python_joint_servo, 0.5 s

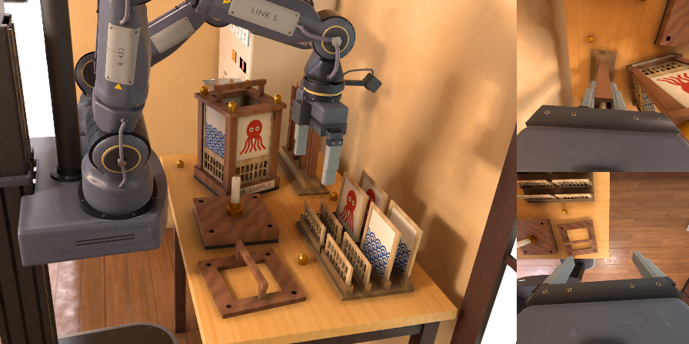R joints 0 5 -18 97 -18 74 -13, 381 -386 364, 0 0 -100, 0 -100 0, 110. L joints -13 62 -15 47 -7 74 -86, 651 148 222, 0 0 -100, -100 7 0, 24. Torso joints 549. Base. Camera -10 -1144 756, 32 84 -44, 94 -32 6
right.servo_j([-0.007, 0.079, -0.319, 1.685, -0.320, 1.286, -0.233])
right.gripper.move(0.110)
left.servo_j([-0.234, 1.086, -0.264, 0.816, -0.119, 1.291, -1.505])
left.gripper.move(0.024)
torso.move(0.549)
base.move(0.000, 0.000, 0.000)

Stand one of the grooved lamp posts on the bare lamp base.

right.servo_j([-0.008, 0.078, -0.319, 1.685, -0.320, 1.286, -0.233])
left.servo_j([-0.368, 0.935, -0.362, 1.030, -0.062, 1.257, -1.176])
left.gripper.move(0.000)
